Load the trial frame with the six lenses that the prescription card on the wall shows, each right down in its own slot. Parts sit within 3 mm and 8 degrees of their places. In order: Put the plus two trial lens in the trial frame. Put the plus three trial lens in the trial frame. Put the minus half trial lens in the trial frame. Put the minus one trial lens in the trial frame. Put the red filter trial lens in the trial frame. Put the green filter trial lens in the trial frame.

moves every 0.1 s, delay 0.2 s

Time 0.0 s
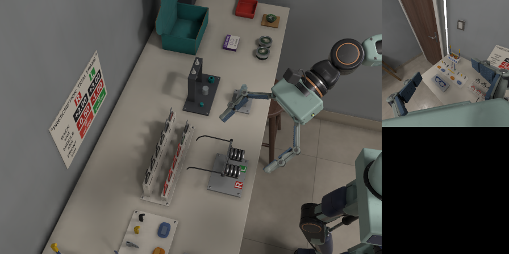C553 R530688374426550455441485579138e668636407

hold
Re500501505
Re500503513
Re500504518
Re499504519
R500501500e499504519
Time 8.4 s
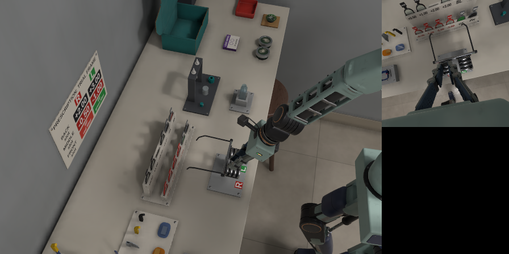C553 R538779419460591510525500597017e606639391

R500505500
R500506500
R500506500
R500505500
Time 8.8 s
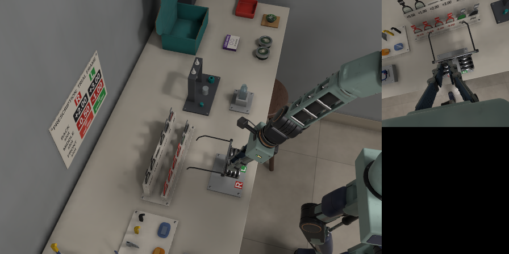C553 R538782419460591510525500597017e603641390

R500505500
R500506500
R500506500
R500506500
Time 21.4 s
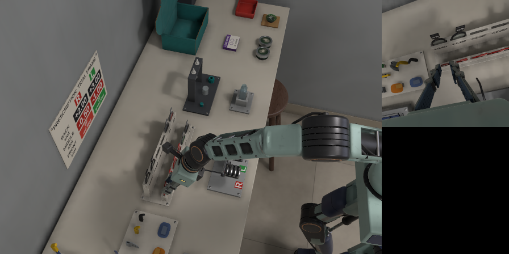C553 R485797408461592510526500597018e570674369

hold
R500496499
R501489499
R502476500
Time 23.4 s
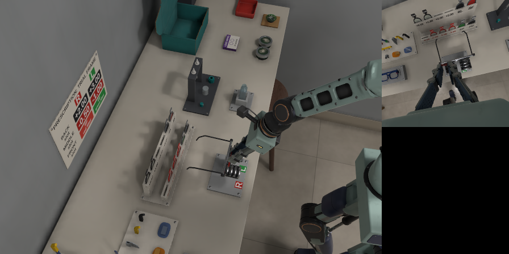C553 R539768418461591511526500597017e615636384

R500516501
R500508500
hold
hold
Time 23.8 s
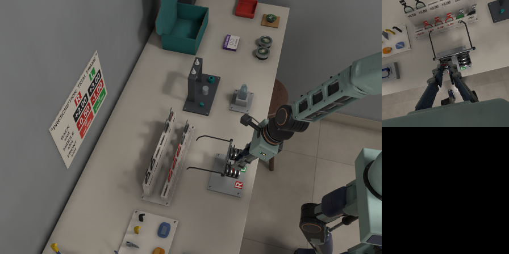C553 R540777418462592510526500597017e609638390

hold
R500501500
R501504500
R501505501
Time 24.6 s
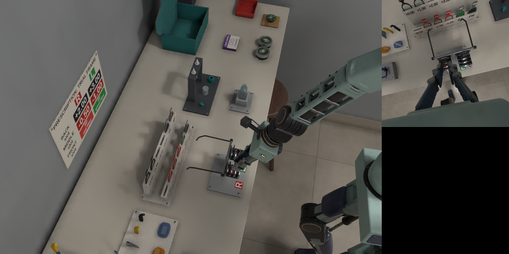C553 R541780419462592510526500597017e607639392

R501505500
R500505500
R500506500
R500505500
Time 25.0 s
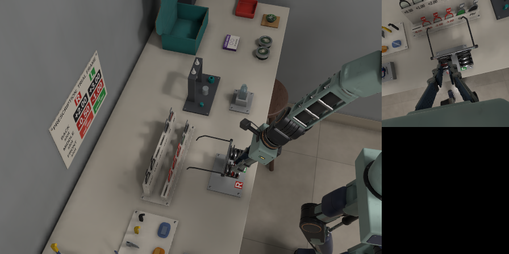C553 R541782419462592510526500597017e603641390

R500502500
hold
hold
R500500500500500500500
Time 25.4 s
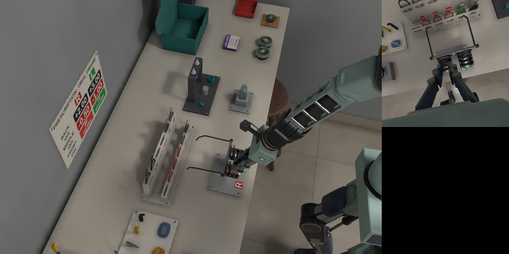C553 R541784419461592510526500597017e602641388

hold
hold
hold
R500500500500500500516
hold
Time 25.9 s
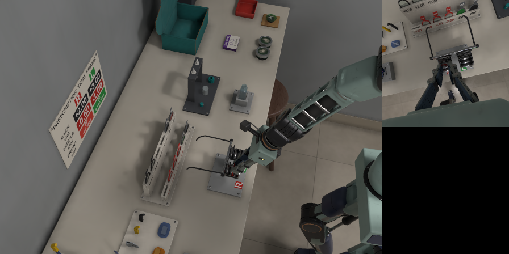C553 R541784419461592510526500597017e602641388

hold
hold
R500498500
R501491499500500499500
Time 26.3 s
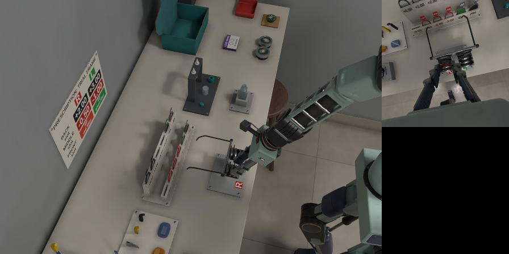C553 R541784419461592510526500597033e602641388

R499485500
R494484502
R491488500e505498492
R490489499e502499488
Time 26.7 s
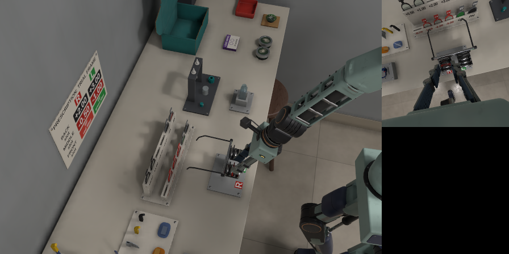C553 R540778419461592510526500597033e608639392

R491488501e501500486
R484490501e495503484
R466493502e480511482
R450497503e467519478
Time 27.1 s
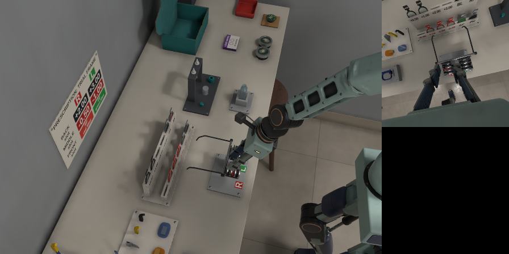C553 R535774419462592510526500597033e608639386

R444499504e462523479
R445500503e463525484
R445501503e465527488
R448506503
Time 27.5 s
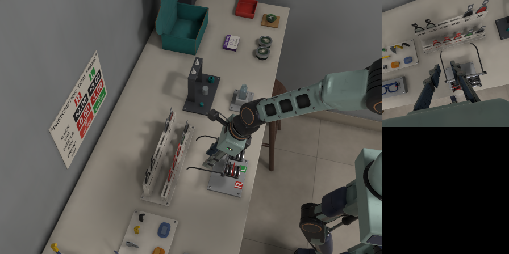C553 R512773420463592510526500597033e593648377

R455514502
R465524502
R476536501
R485541502
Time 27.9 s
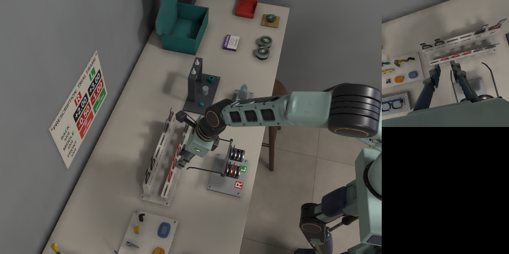C553 R493779421463592510526500597033e578661375

R494536501
R499527500
R501517500
R501510501
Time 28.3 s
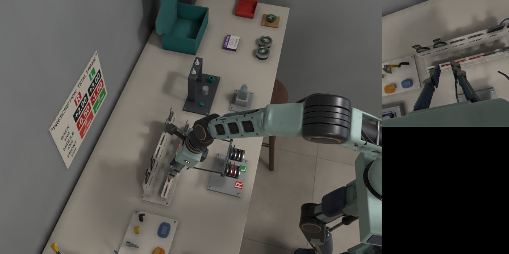C553 R489794421462592510526500597033e570670379

hold
R500501500
hold
hold
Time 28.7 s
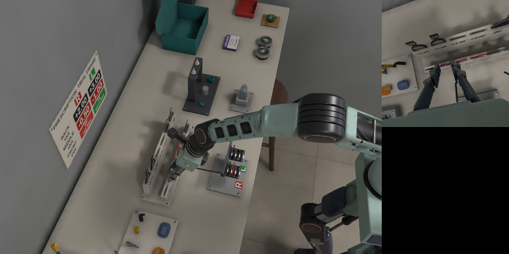C553 R489797421462592510526500597033e570671380

R500500500500500500481
hold
hold
hold
R500497500500500500494
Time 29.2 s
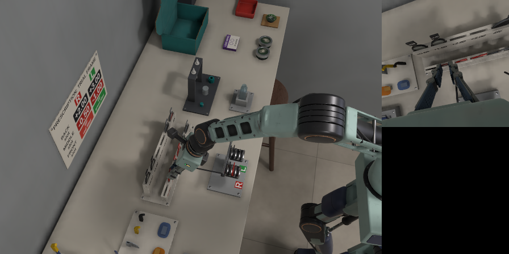C553 R489797421462592510526500597017e570671380

R500490500
R501479500
R503464500
R507454501
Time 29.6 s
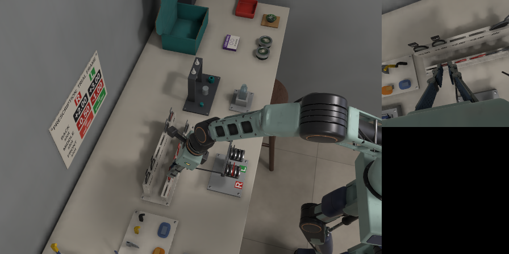C553 R489792421462592510526500597017e571669379

R514451503
R523455506
R532464508
R540475509
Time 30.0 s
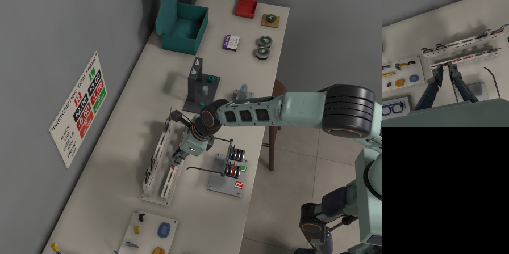C553 R495772422461592510526500597017e583657376

R548487511
R553495513
R555499513
R556501513
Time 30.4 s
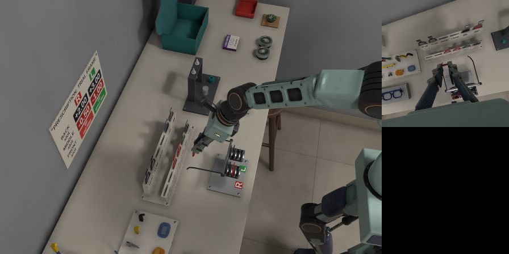C553 R514764427461591510526500597017e598645380

R554502512
R550505511
R539513510
R527522507
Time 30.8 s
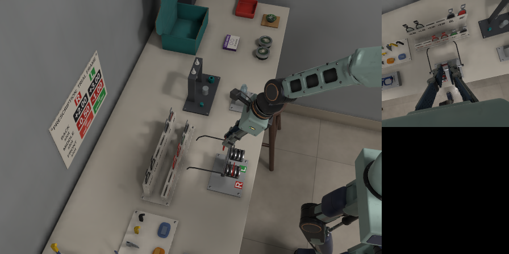C553 R537765433461591510526500597017e613637389

R513527504
R504526502
R501519501
R501510500
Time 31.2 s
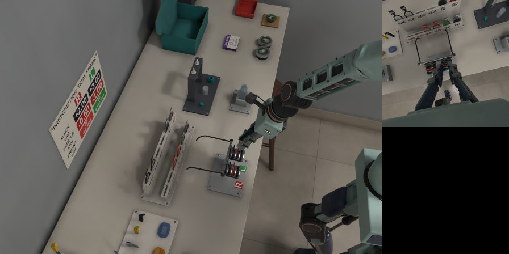C553 R545775435462592510526500597017e610638395

R501504500
R500501500
hold
hold
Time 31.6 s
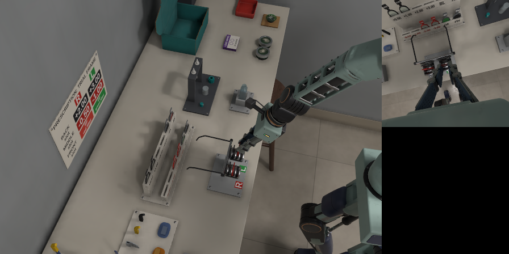C553 R545778435462592510526500597017e608639397

hold
hold
R499502499
R499504499
R499505500
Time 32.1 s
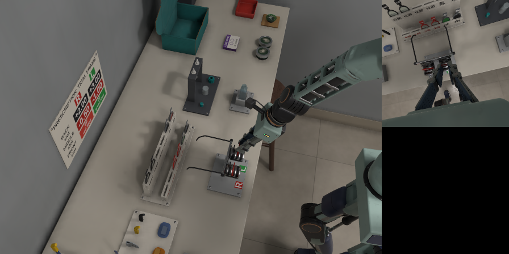C553 R545778434462592510526500597017e607639397

R500506500
R500506500
R500505500
R500505500
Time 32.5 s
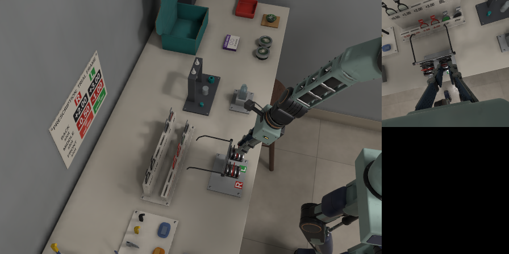C553 R545780434462592510526500597017e606640398

R500506500
R500506500
R500505500
R500503500
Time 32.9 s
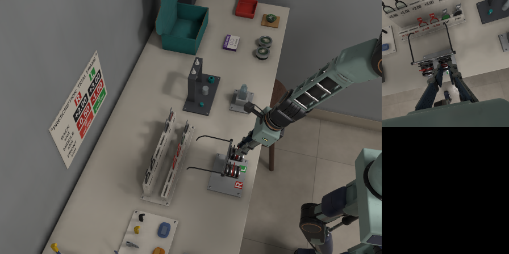C553 R545783434462592510526500597017e603641399

hold
hold
R500502500500500500516
hold
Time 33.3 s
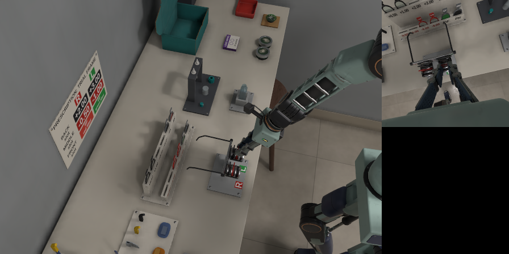C553 R545784434462592510526500597017e602642398

hold
hold
R500497500
R500490500
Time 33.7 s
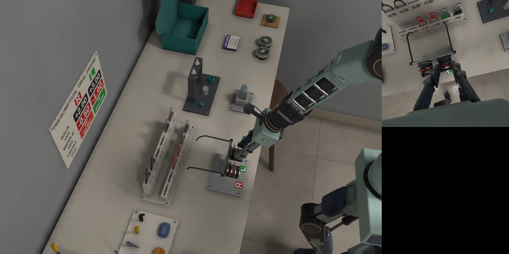C553 R545784434462592510526500597033e602642398

R498483501
R493477505e513493491
R485477511
R473484519
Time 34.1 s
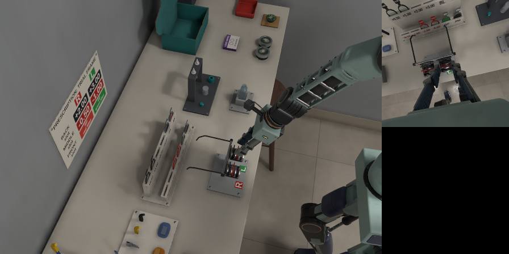C553 R543777436461592510526500597033e607639397

R464493527
R459498531
R459499530500500501500
R459498530501500502500
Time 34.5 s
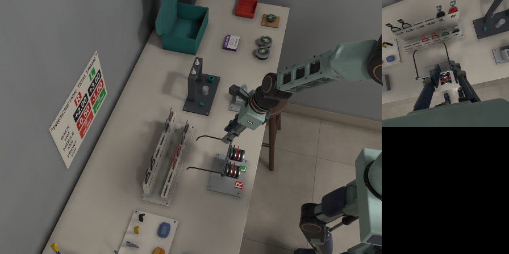C553 R529773446462592510526500597033e597644395

R458499531
R458499531501500502500
R459500531
R459500530
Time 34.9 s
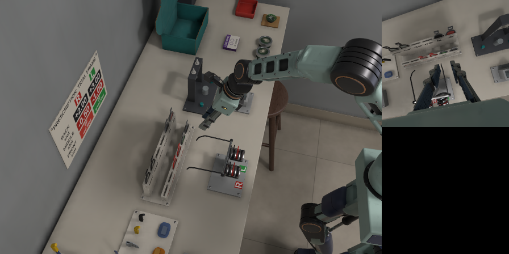C553 R511773459461592510525500597033e584654399

R459503529501501502500
R463510527
R469516523
R481520513
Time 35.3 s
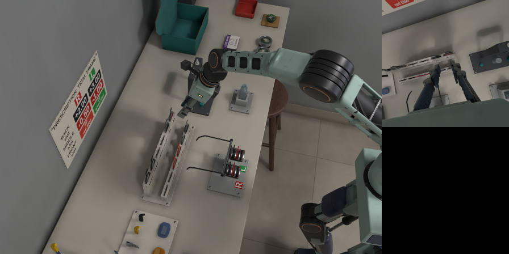C553 R495774470460591511526500597033e575664403

R491520505
R498515501
R500509501
hold
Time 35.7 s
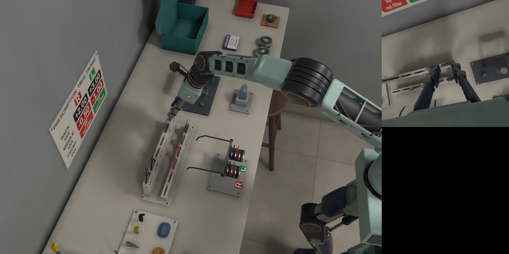C553 R488783475460591511526500597033e568676409

hold
hold
R500500500500499500481
hold
hold
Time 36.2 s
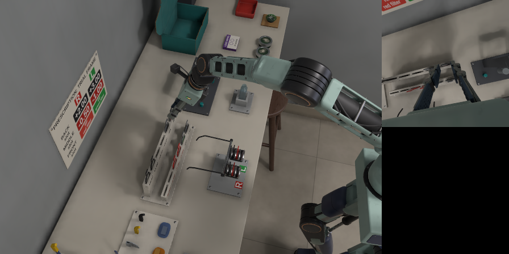C553 R488784475459591511526500597033e568676410

hold
R500498499500500500494
R500491500
R501481499
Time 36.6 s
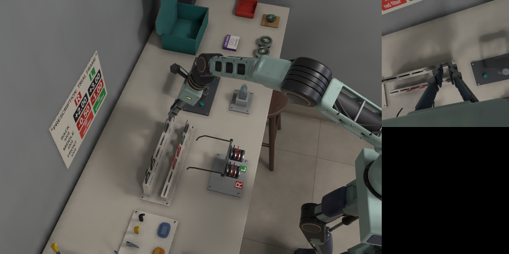C553 R488784475459591511526500597017e568676410

R505469495
R511463488
R521466478
R529475469
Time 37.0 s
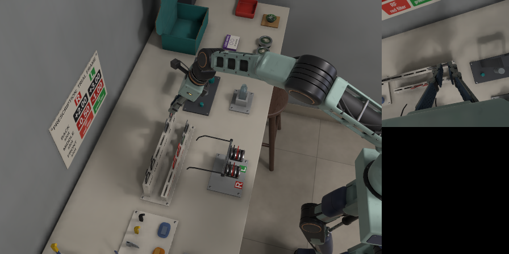C553 R490774473459590511526500597017e572668406

R535487463
R538495461
R539500459499500499500
R539501458
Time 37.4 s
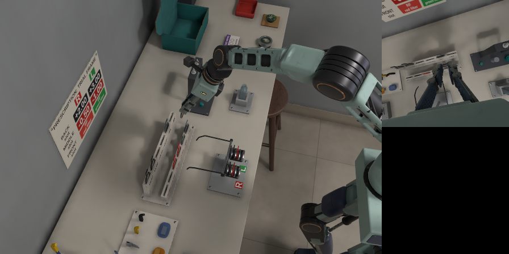C553 R501765462458590512526499597017e581656398

R538501459
R538501459
R538502459
R539502459
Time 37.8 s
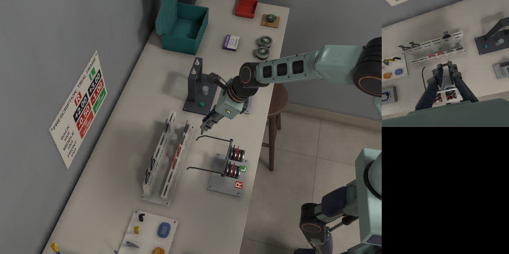C553 R520764442459590511526500597017e601642390

R538501460
R535504462
R527513470499500499500
R518520480
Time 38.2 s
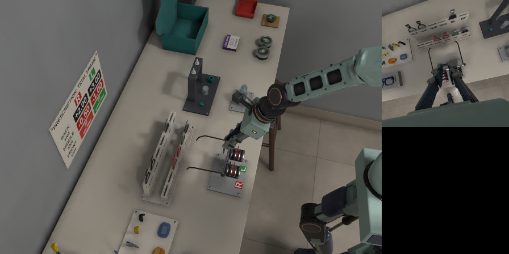C553 R537764425458590511525499597017e618635387

R508518491
R503514498500500500500e491502511
R500513500500500501500e490503513
R500512500e491503515
